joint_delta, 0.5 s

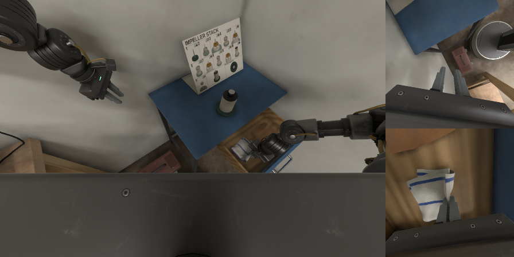R joints 68 54 -123 117 -39 -34 13, 333 -334 721, 9 7 -99, -80 -59 -11, 3. L joints 117 54 -111 127 -67 9 -110, 459 287 1052, 15 -21 -97, -99 6 -16, 22. Torso joints 765. Base. Head 0 62. Camera 115 0 1441, 47 0 -88, 0 -100 0

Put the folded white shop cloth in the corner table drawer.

R496486493484472511521501 L500499500500500500501500 B500500500
